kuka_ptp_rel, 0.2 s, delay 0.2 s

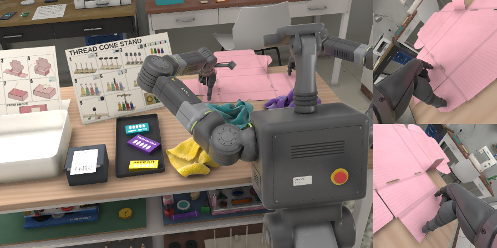R joints 119 37 -101 74 85 -53 20, 723 -204 17, 3 -4 -100, 94 34 2, 64, tips 15 -12 123, 16 92 127, 6 43 74, -10 40 66, -21 39 60. L joints 135 36 -123 89 86 -46 42, 671 182 15, 1 5 -100, -97 25 0, 68, tips 15 8 123, 15 -106 124, 6 -44 74, -10 -40 66, -21 -39 59. Torso joints 103. Base. Camera -812 390 856, 83 -5 -56, -10 -99 -5

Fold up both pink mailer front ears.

R: GRIP(68.3)
R: SET_index({index_x 0.6, index_y 2.9, index_z -1.5})
L: PTP_REL {A1 0.11, A2 -0.11, A3 -0.05, A4 0.17, A5 -0.16, A6 -0.40, A7 0.66}
L: GRIP(68.1)
L: SET_thumb({thumb_x 1.0, thumb_y -0.6, thumb_z 0.0})
